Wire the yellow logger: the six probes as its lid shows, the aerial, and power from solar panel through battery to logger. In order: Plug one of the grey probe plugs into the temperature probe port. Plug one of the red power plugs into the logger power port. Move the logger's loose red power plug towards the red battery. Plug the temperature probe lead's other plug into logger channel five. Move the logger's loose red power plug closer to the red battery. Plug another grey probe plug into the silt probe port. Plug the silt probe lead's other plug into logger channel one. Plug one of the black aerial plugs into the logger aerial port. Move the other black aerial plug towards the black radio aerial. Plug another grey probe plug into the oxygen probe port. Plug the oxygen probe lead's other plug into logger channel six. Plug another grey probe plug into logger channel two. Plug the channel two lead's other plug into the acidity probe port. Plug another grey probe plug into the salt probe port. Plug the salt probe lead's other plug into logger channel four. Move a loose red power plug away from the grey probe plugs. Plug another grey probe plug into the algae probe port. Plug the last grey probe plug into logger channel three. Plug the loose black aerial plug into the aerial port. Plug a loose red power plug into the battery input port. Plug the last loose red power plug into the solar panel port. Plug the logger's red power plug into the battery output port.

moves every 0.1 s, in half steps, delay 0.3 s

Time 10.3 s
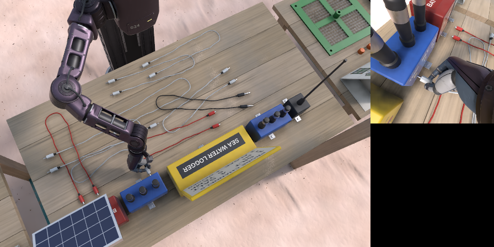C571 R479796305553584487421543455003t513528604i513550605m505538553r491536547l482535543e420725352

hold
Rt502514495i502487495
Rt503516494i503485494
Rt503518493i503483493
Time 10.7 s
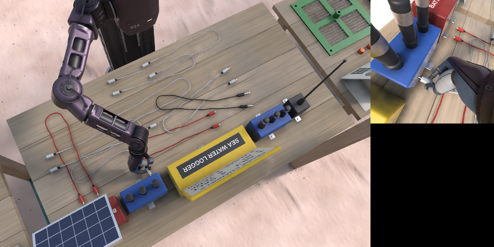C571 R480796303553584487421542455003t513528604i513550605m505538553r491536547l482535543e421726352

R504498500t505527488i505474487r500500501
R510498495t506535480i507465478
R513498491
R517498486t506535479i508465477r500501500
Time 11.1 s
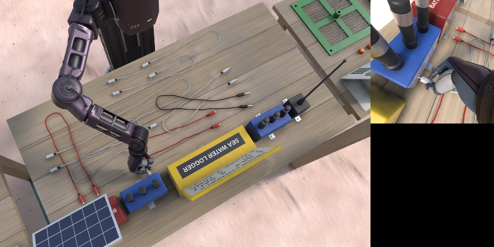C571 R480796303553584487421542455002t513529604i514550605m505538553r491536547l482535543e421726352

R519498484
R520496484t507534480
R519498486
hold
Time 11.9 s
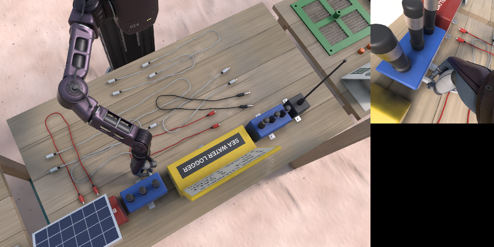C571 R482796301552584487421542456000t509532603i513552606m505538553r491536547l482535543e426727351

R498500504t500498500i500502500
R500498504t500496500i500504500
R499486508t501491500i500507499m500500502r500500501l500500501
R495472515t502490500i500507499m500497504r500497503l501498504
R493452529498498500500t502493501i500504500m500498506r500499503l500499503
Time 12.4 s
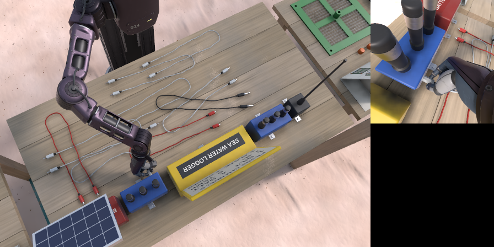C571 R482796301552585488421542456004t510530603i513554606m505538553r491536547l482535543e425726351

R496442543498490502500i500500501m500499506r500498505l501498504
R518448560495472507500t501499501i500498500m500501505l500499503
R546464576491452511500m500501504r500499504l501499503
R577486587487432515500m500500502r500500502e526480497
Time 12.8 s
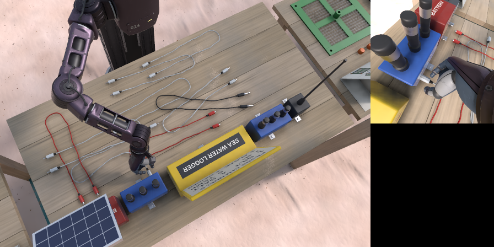C571 R481790304552584487421542455015t511520604i513561605m505536557r491535550l482534546e422723352

R598498591483418516500m500500501r500500502e544480496
R606504594479412514500l500500501
R604504596479412510500
R604504596479414506500
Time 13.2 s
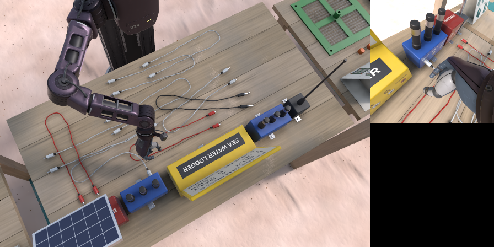C571 R491784319548588499439532428015t512520605i513559605m506536562r491534555l482533549e421718352

R602504594476414502500
R604506596476414498500
R600508595477416494500e559504504
R586516580483432494500e553510505
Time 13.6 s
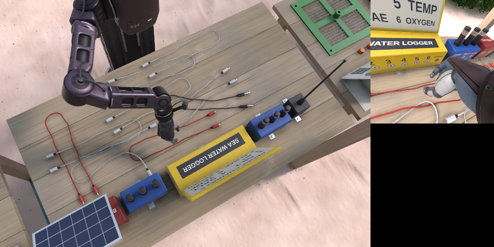C571 R511785338538592511489517402015t512520605i513559605m506536562r491534555l482533550e432716351

R568524561487448495500
R546528538494472497500
R526524518498488496500
R511516507500498498500
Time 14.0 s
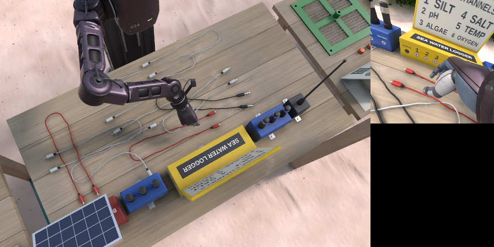C571 R529788355533593517540502408015t512520605i513559605m506536562r491534555l482533550e444718352

R502506504
hold
hold
hold
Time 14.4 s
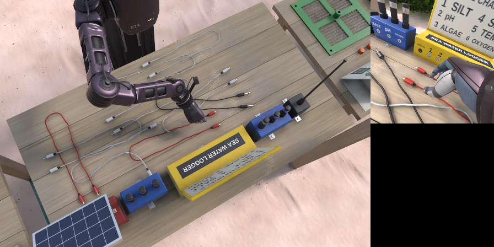C571 R534792358533593518548500412015t512520605i513559605m506536562r491534555l482533550e449722353

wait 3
R502498504
hold
hold
R500498502
hold
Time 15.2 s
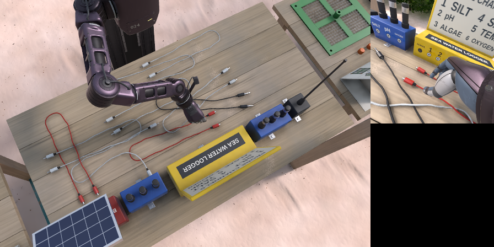C571 R534792358533593518548500412015t512520605i513559605m506536562r491534555l482533550e449722353

R507504505
R517512510
R530524517
R543534524500502498500
R545540524
R536540519
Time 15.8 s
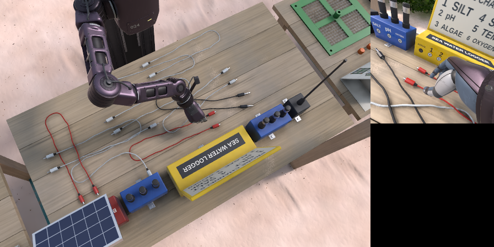C571 R535793359533593518547500412015t512520605i513559605m506536562r491534555l482533550e451723353

R521534512
R511526507
R504516504t501505500i500496500
R500510504
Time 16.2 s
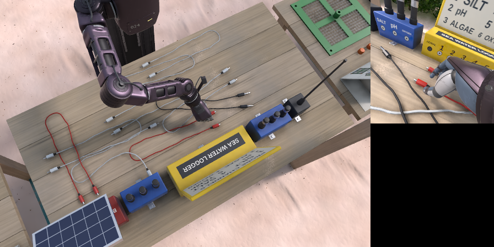C571 R543800362534592518547500412015t512520605i513559605m506536562r491534555l482533550e459730356

Rt500505500i500496500
Rt500505500i500496500
Ri500496500
Rt499505500i500496500
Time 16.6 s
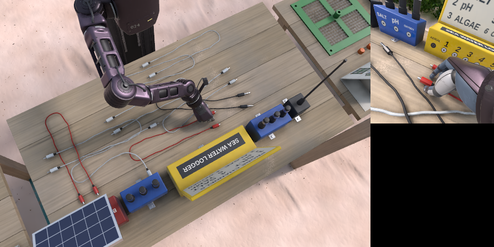C571 R544804363534592518547500412010t513523605i513556605m506536562r491534555l482533550e461733356

Rt499506499i500495500
Rt499506499
Ri501496499
Rt500514495i502488495m500500499r500500498l500501498
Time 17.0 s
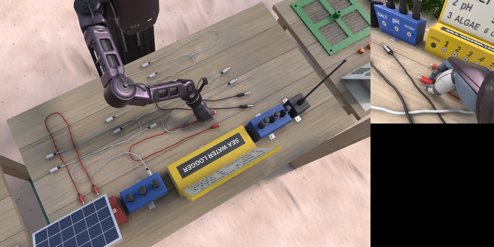C571 R544804363534592518547500412005t513526605i513552605m506536562r491534555l482533550e461733356

Rt502522491i504480491m500500497l501500498
Rt502525489i504478489r500500497
R502498502t502524490m500500497l501500498
R502494502t502523490m500500497r500500498
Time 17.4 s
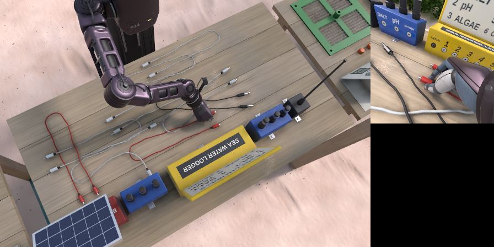C571 R544804363534592518547500412003t513528605i513550605m506536562r491534555l482533550e461733356

R502484502t501516494i502484494r500500498l501500498
R500470502t501511497i501490497m500500497r500500498l500500498
R498452500r500500498
R498436500500502500500i502489496m500500497r500500498l500500498
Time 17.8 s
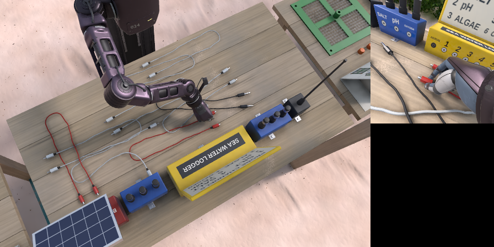C571 R544804363534592518547500412001t513529604i514549605m506536558r492534552l482533547e461733356

R489430493504512502500r500500498
R472438481508526503500e479450494
R448458465513546505500t502511496m500501499r500501498l500501499e471458493
R429478449517564504500
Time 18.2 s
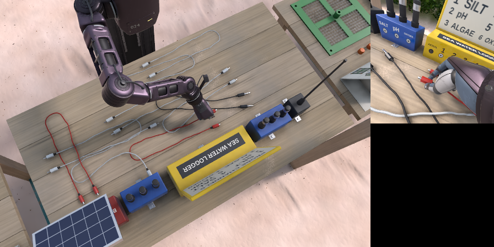C571 R544796363534592517546500411002t513529605i514550606m506537555r492534550l482533545e459728356

R413492436520578504500t502514495i502487495m500501499
R407500433524582502500t502516494i502485494r500501499l500501499e451490489
R407502433524584498500t502518493i503483493e453474493
R407502435522582496500t503521492i504481492e457468496
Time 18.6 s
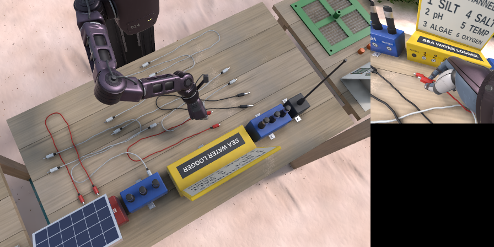C571 R535787356536592515520508402003t513528605i513550605m506537553r492534548l482534544e454720354

R411502437520580494500t503522491i504479491r499501500e455478496
R413502438519578490500t503523490i505478490e447492495
R415504438517576488500t502523490e447490497
R422506442515572486500e454494499
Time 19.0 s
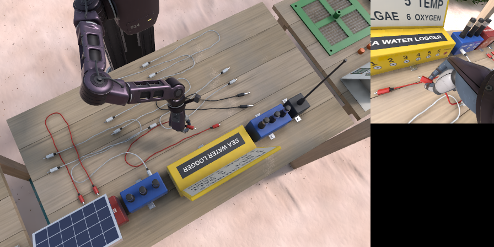C571 R517787343544590507466524409002t513529604i513550605m506538553r492535547l482535543e444716352

R440512448511558489500t502519492i504481491e470502499
R466520459507538493500t501517494i503483493e484516498
R488526465504522496500t500510497i502490496r500501499
R505528471
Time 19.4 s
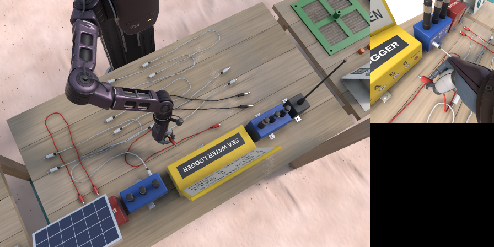C571 R501787330551586493429538440002t514529604i513550605m506538553r491536547l482535543e435714352

R512526479
R511518487
R507510493
hold
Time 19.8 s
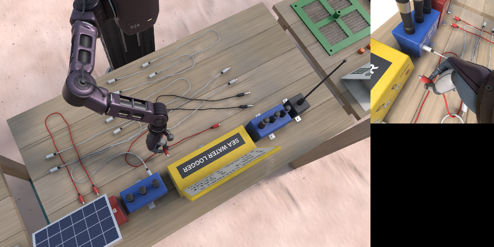C571 R497792322553584487421543456003t514528605i513550605m506538553r491536547l482535543e433718351

hold
hold
R507500491502494502500
R512502481502488504500
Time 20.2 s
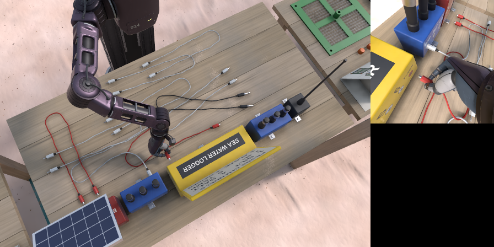C571 R498795319553584487421543456003t514528605i513550605m506538553r491536547l482535543e436720351

R514504480502490502500
R511502487
R507500489
R507498489
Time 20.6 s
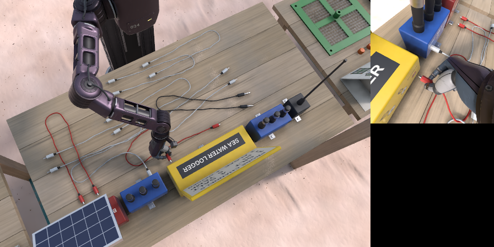C571 R500796317552585490423542453003t514528605i513550605m506538553r491536547l482535543e437721351

R505498493
hold
Rt502512496i502488496
Rt502515495i502486495
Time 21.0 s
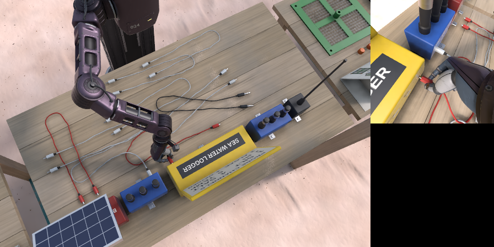C571 R501796314552585491423542452003t513528605i513550605m506538553r491536547l482535543e439722351

Rt503517494i503484494
Rt502519493i503482493
R504498500t504528487i506473486r500500501
R508496495t506535480i508466479
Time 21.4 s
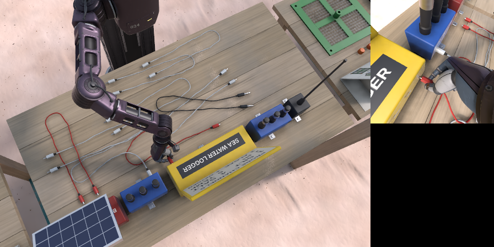C571 R501796314552585491423543452002t513529604i513550605m506538553r491536547l482535543e439722351

R513496491t505533482i507468481
R517496486t506535479i508466477
R520498484r500500499
R522498484t506534480i508465477
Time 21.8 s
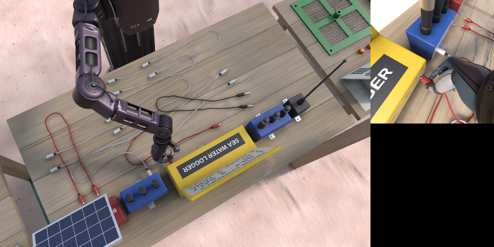C571 R501796314552585491423542452001t513530604i513550605m506538553r491536547l482535543e439722351

R519496486i508465478
hold
R513498489
hold
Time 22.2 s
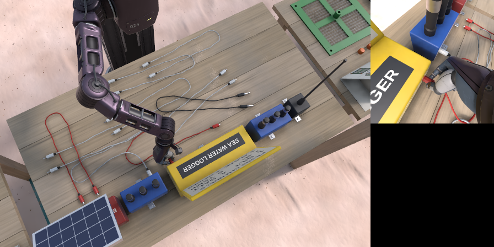C571 R503796312552585491422542453000t510532603i513552605m506538553r491536547l482535543e442723352

hold
R506498497t506524488i505472487
R500498504500500500500t502507498i502491498
R498498504t500499500i500501500
R500496504t500497500i500503500
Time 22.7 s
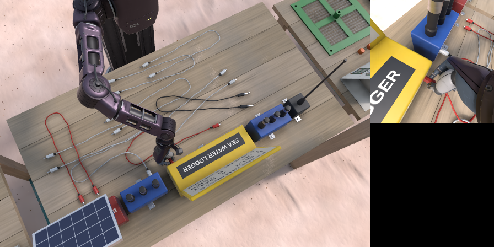C571 R503796312552585491422542453000t509533603i513552605m506538553r491536547l482535543e443723352

R499488506t500494500i500505500r500500501
R497474512t502489500i500507499m500499504l501498502
R492456523498498500500t503491501i500506499m500498506r500498505l500499504
R491444535498492502500i500502499m500499506r500499503
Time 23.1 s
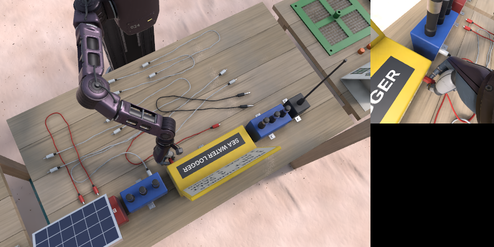C571 R503795312552585491422542453004t509530603i513556606m506538553r491536547l482535543e442722351

R505450546495476507500t502498501i500498500m499500505r500498505l500500502
R525464552493460511500m499501504r500499504l500500503
R552482553487440513500r500499504e523474506
R567494552481426514500m500500502r500500502e537482506
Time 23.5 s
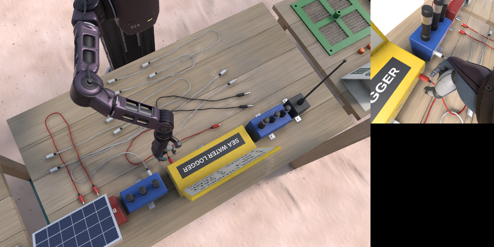C571 R502787317551585492424541450016t512521604i513561605m506536559r491535551l481534546e438718351

R576504553479418512500r500500501l501500501e541492506
R578506555477414510500l501500501e539498506
R578506555475414507500e537500506
R578504555474416503500
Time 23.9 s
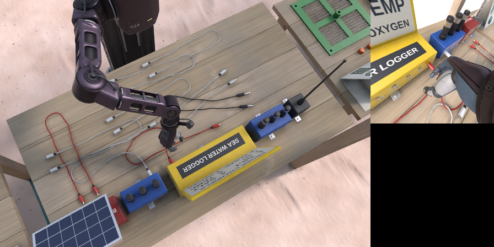C571 R512784327545589503448529419015t512520604i513559605m505536562r492534555l481533549e441712353

R578506555476418498500
R574510553478422496500
R563518544481436494500
R550526535487454493500
